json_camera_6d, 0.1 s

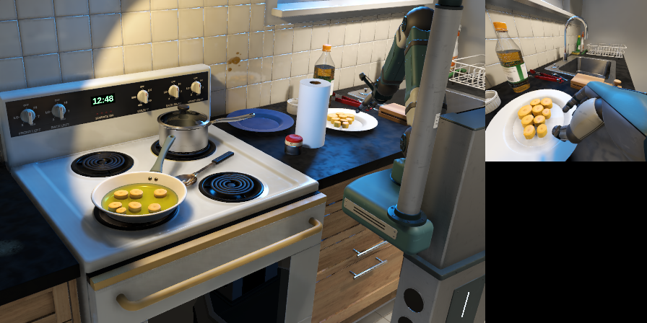R 460 -203 1977, -50 49 71, 68 -28 67, 19, tips 15 23 124, 15 71 126, 7 43 74. Base. Camera 725, 4 -91 -42
{"arm": {"position": [0.460, -0.203, 1.977], "rotation": [-0.531, -0.824, 0.199, 0.684, -0.278, 0.674], "gripper": 0.019, "thumb": [0.015, 0.023, 0.124], "index": [0.015, 0.071, 0.126], "middle": [0.007, 0.043, 0.074]}, "base": [0.000, 0.000, 0.000]}

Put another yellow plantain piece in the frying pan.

{"arm": {"position": [0.464, -0.201, 1.982], "rotation": [-0.529, -0.825, 0.197, 0.686, -0.279, 0.673], "gripper": 0.020, "thumb": [0.015, 0.022, 0.124], "index": [0.015, 0.071, 0.126], "middle": [0.007, 0.043, 0.074]}, "base": [0.000, 0.000, 0.000]}
